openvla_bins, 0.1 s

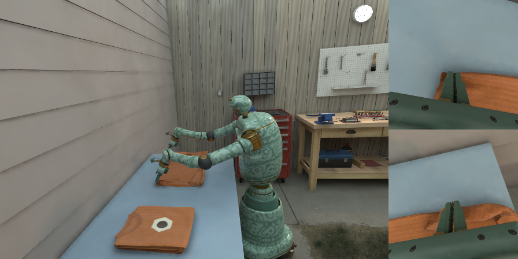R -237 190 1832, -51 81 29, 11 -28 95, 5. L -261 353 1435, -40 87 28, 13 -25 96, 3. Base. Camera 723, -7 -96 -25

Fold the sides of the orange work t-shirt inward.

133 117 127 128 130 125 15 130 124 127 128 128 128 0 128 128 128
